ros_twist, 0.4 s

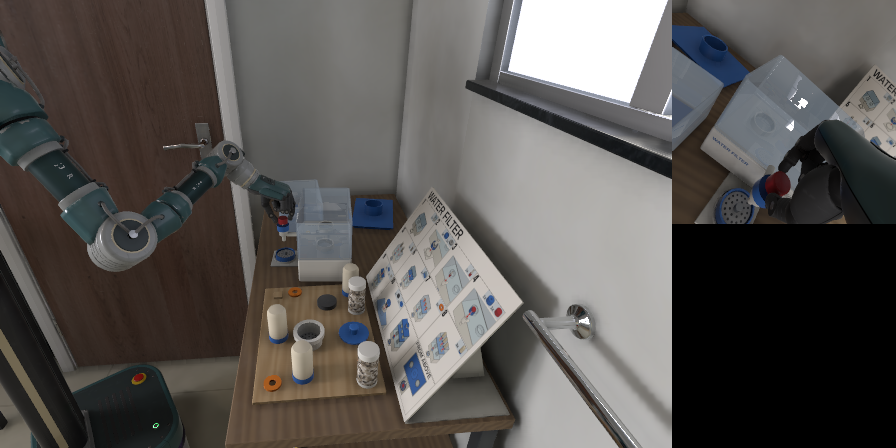R 574 -223 138, 12 -6 -99, 85 -51 14, 13, tips 15 27 124, 15 67 125, 6 44 66, -10 42 59, -22 40 54. Base. Camera 138 -1043 628, 53 70 -49, 80 -60 0

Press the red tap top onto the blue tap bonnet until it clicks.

twist: {linear: {x: -0.001, y: -0.001, z: 0.026}, angular: {x: 0.00, y: 0.00, z: 0.00}}
gripper: {position: 0.011}
thumb: {thumb_x: 0.000, thumb_y: 0.008, thumb_z: 0.000}
index: {index_x: 0.000, index_y: -0.005, index_z: 0.000}
middle: {middle_x: -0.001, middle_y: -0.001, middle_z: 0.021}
ring: {ring_x: 0.000, ring_y: -0.005, ring_z: 0.018}
little: {little_x: 0.002, little_y: -0.002, little_z: 0.015}
cmd_vel: {linear: {x: 0.000, y: 0.000}, angular: {z: 0.000}}
